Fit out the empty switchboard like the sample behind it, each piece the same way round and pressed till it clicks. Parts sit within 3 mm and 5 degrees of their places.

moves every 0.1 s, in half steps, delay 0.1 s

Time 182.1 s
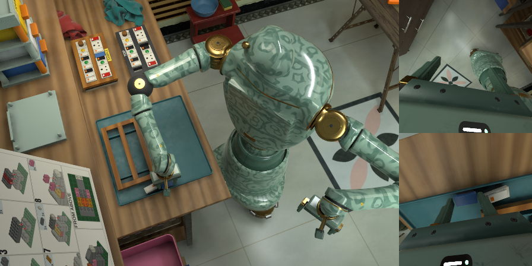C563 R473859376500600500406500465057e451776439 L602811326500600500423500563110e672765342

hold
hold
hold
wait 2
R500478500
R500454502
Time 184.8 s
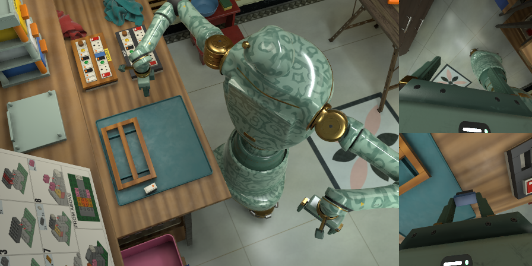C563 R446840481500600500493500600048e482774540 L603811326500600500423500563110e672764343

R480502627502562500500e581510532
R482502627502562500500e571508523
R484500627502562500500
R484500627502562500500
R484500629502562500500
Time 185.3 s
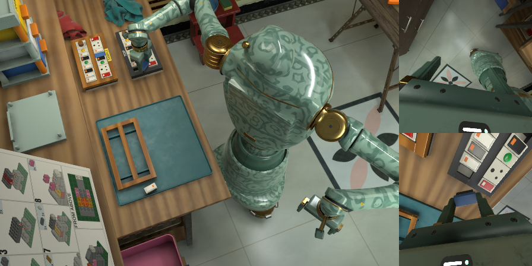C563 R441840514500600500548500588048e503777548 L603811326500600500423500563110e672764343

R486500630502562500500e530506505
R488502628502562500500e522510503
R491504626502560500500e508508500
R491514608502550500500e496510498
R494522582502538500500e494518496
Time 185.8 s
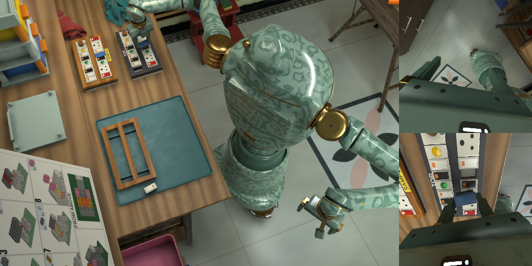C563 R438840544500600499585500553048e509778549 L603811326500600500423500563110e672764343

R496524546502522500500e496516496
R499522518
R500514506
hold
hold
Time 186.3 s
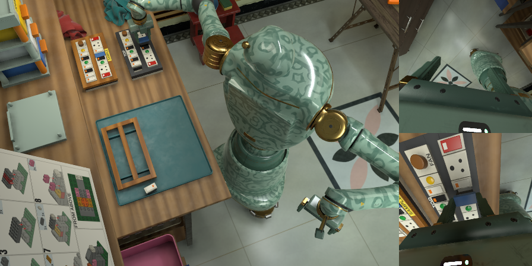C563 R437846555500600500593500536048e508782548 L603811326500600500423500563110e672764343

hold
R498512500
R496524500498500502500
R496526502
R498524502
R500514500
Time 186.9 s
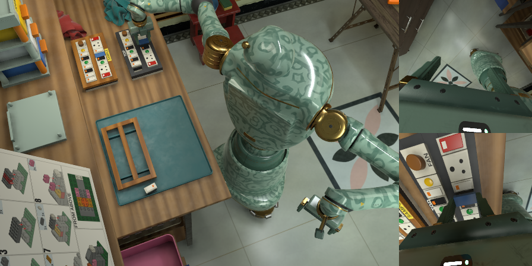C563 R436850556499600499593501536048e508784548 L602811326500600500423500563110e672764343

hold
hold
hold
R498512500
R498522500
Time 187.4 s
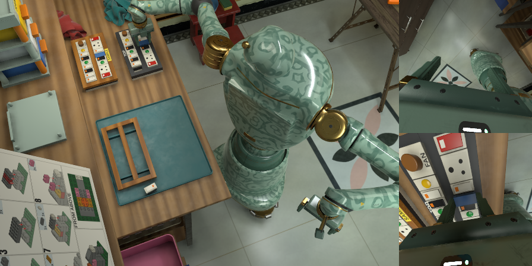C563 R436852556499600499593501536048e507785547 L603811326500600500423500563110e672764343

R498530500
R498530500
R498530500
R498530500
R498514500
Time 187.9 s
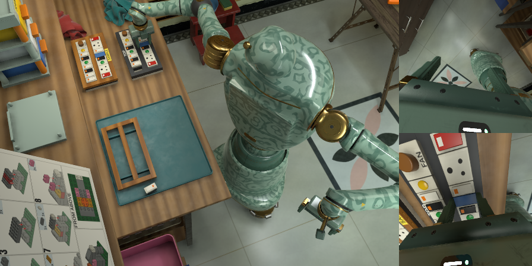C563 R436855555499600500593501537048e506786547 L603812326500600500423500563110e672764342

R500502500e506506500
R500500500e504506500
Re500504500
R498498500
hold
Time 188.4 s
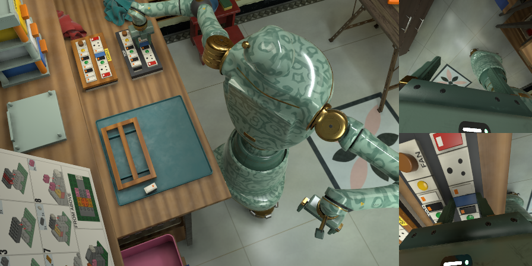C563 R436855555500600499593501536048e507787547 L603811326500600500423500563110e672765343

R498498500500500500510
R498498500500500500509
R500500500
hold
hold
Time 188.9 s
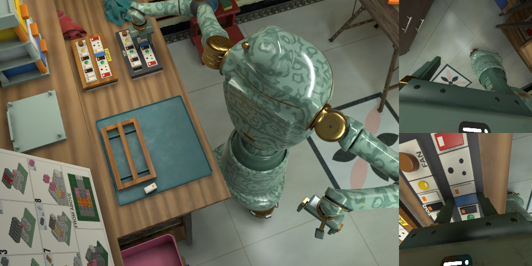C563 R436855555500600499593500537057e506786547 L603811326500600500423500563110e672765343

hold
R500478498
R502456490500494500500
R506452456500476500500
R510460416500458500500e516478507
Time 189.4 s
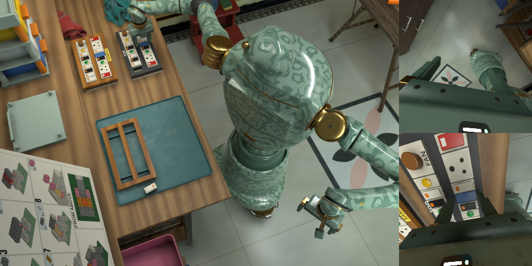C563 R436851555499600499592501538057e507784548 L602811326500600500423500563110e672765342

R511476390500444500500e504492502
R513492376498436500500
R514500372498434498500
R514500370500434498500
R514500370500434500500e458494492
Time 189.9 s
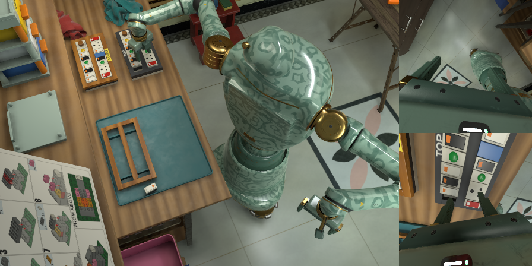C563 R439845526500600500562500578057e507779548 L603811326500600500423500563110e672765342

R514500368498432500500e445498486
R512500368498432500500e433494481
R512500370500434500500e417490470
R514500370500434500500e410490462
R514498368498432498500e400490448
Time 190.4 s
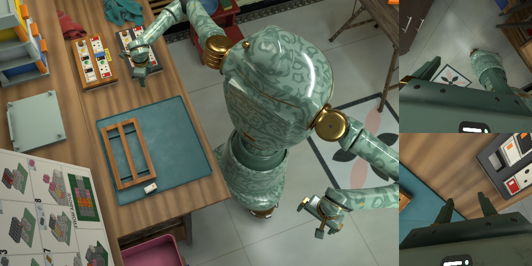C563 R443845491500600500505500600057e491777544 L603811326500600500423500563110e672764342

R514498368498434498500e397486435
R512500368498434500500
R512498368500432502500
R514498370500432500500
R514500370498434500500
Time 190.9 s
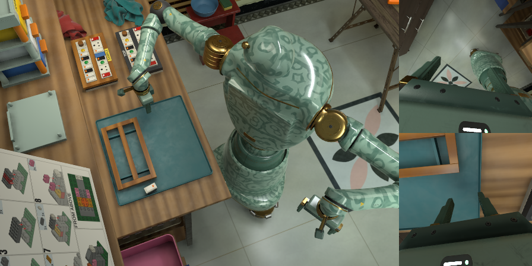C563 R447845457500600501446499584057e463772524 L602811326500600500423500563110e672765342

R512500368498434500500e427472373
R512498368500434500500e440472361
R512496368500434500500e456476360
R514498368498432500500e472484363
R512498368498432500500
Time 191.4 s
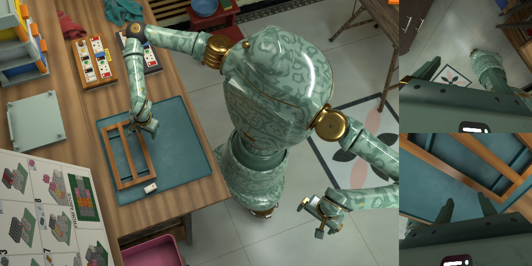C563 R451845422500600501407500537057e445766489 L603811326500600500423500563110e672764342

R512498368498434500500
R512498366498434502500
R514502368500432502500
R514506372500436500500
R508518396498448500500
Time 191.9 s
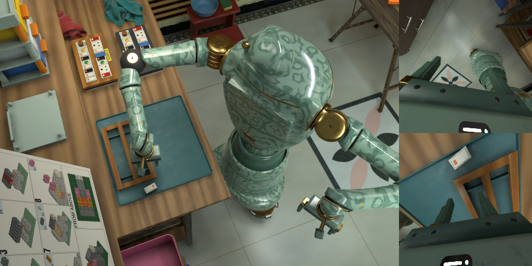C563 R454846391500600501402500482057e445764453 L602811326500600500423500563110e672764342

R505532428498462502500
R502534462498480502500
R499528486
R498514496
hold
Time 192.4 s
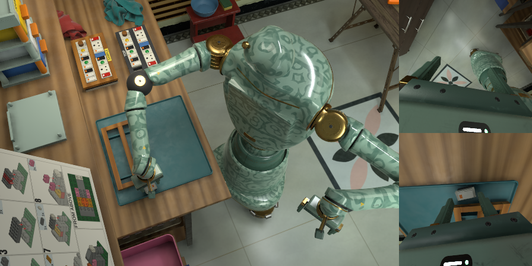C563 R456853371500600501414500449057e452770437 L603811326500600500423500563110e672764343

R500500500
hold
hold
hold
R502510502500498500500
R502520502500496500500
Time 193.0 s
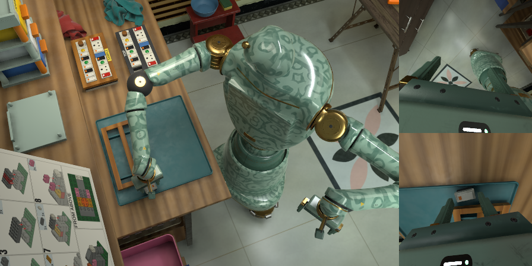C563 R456854370500600500414500449057e452770437 L603811326500600500423500563110e672764343

R502524502
R500520502
R500512502
hold
R500500500
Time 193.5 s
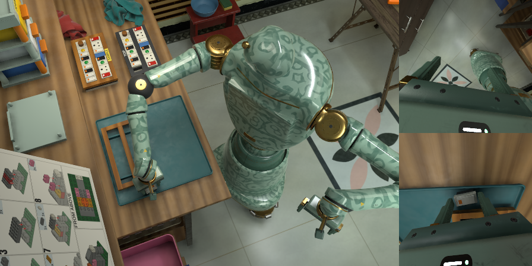C563 R456859371500600500415500448057e452773436 L603811326500600500423500563110e672764343

R500500500498500500480
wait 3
R500498500
hold
hold
R500478500
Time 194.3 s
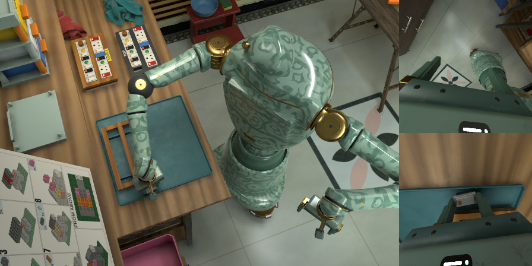C563 R456859371500600500415500448048e452773436 L602811326500600500423500563110e672764343

R500454502
R500432508500504500500
R499422520500512498500
R492434552500534498500
R486456585500554500500
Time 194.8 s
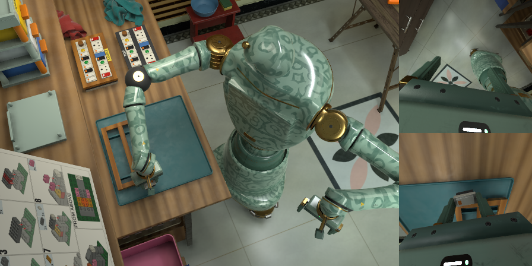C563 R456846372500600499413499451048e450765441 L603811326500600500423500563110e672764343

R483478605500564500500
R483492609500568498500
R483500609502570498500
R483502609502572500500
R483502611500572500500
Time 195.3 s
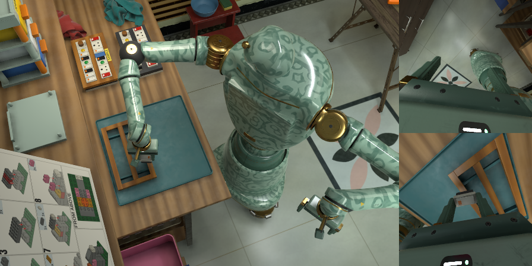C563 R452840398500600499400500507048e443762467 L602811326500600500423500563110e672764343

R483502611500570500500e511506613
R483502611500570498500
R483500609500570498500
R481502609502570500500
R481502609502570500500
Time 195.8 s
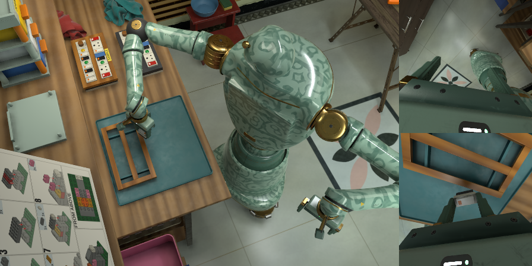C563 R447840428500600499425501566048e448765498 L603811326500600500423500563110e672764343

R483500609502570500500
R483500609502570500500
R483500609500570500500e574532589
R483502609500570500500e579534581
R483502609502568500500e579528571
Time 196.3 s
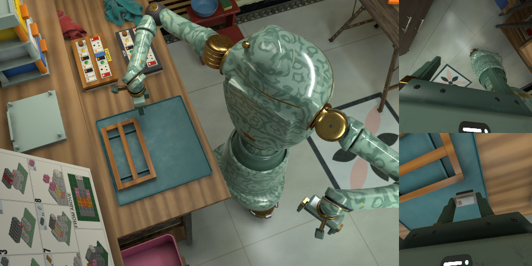C563 R442840457500600499481501598048e464772525 L602811326500600500423500563110e672764343

R481500611502568500500e576522557
R481500611502570500500e574518549
R481500611502570500500e570516541
R483500611500570500500e565516533
R481502611500570500500e559514525
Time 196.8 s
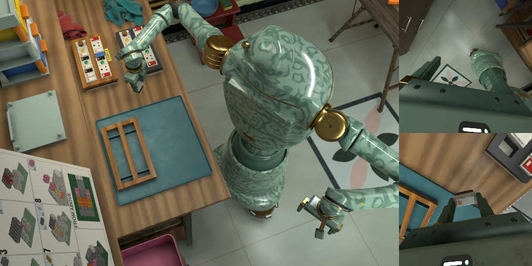C563 R438840483500600499538501592048e485779540 L603811326500600500423500563110e672764343

R481502611502570500500e549512518
R483504607502568500500e539512514
R486512591502558500500e530514505
R489522572502544500500
R492528542502526500500
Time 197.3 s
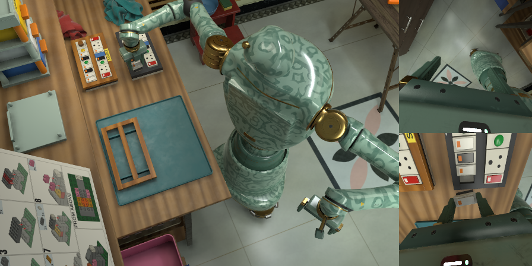C563 R433841511500600499586501551048e498783545 L602811326500600500423500563110e672764343

R495524514
R498512502
R500502500
hold
hold
R500510500498500500500
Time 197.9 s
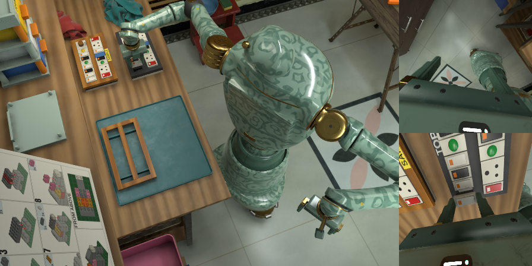C563 R431846519500600500593500537048e499785545 L603811326500600500423500563110e672764343

R502522500496500500500
R502526500
R500522500
R500514500
hold
